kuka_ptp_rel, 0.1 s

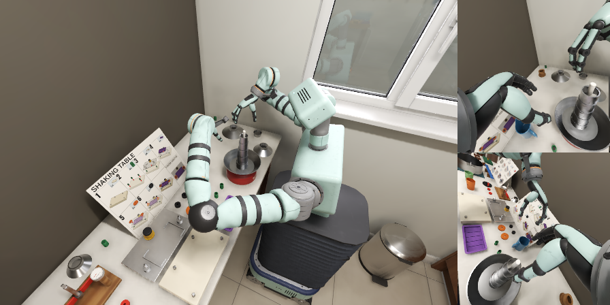R joints 93 51 -22 125 136 -127 108, 381 -61 358, -9 18 -98, 84 54 2, 73, tips 12 -4 105, 18 82 106, 3 82 105. L joints 96 66 -49 107 131 -76 63, 468 52 331, -31 -41 -86, -80 60 0, 53, tips 13 -6 105, 18 -72 106, 3 -72 106. Torso joints 185. Base. Camera 144 685 898, 28 -67 -69, -92 -39 0

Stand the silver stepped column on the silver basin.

R: PTP_REL {A1 0.66, A2 0.11, A3 -0.19, A4 -0.51, A5 0.32, A6 0.04, A7 -0.08}
R: GRIP(79.6)
R: SET_index({index_x -1.0, index_y 0.4, index_z 0.7})
L: GRIP(53.5)
